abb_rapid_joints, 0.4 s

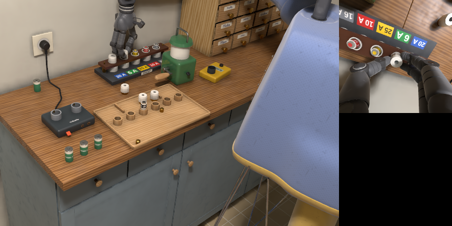R joints 110 27 -111 95 -76 16 65, 813 -112 951, 0 0 -100, -3 100 0, 22, tips 0 -23 176, 15 21 178, -15 23 177. Torso joints 629. Camera -201 1221 1817, 41 -71 -57, -83 -55 9
MoveAbsJ [109.7,26.6,-111.3,95.0,-76.2,16.1,65.3], vmax, fine, tool0;
g_MoveTo 22.5;
Set_thumb [0.0,-23.0,175.9];
Set_index [15.2,21.3,177.8];
Set_middle [-15.2,22.7,177.3];
Set_torso [628.6];

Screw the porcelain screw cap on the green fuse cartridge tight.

MoveAbsJ [107.0,27.3,-107.1,94.6,-79.5,14.0,110.1], vmax, fine, tool0;
g_MoveTo 7.7;
Set_thumb [0.0,-7.8,169.8];
Set_index [15.2,9.3,173.2];
Set_middle [-15.2,11.4,173.6];
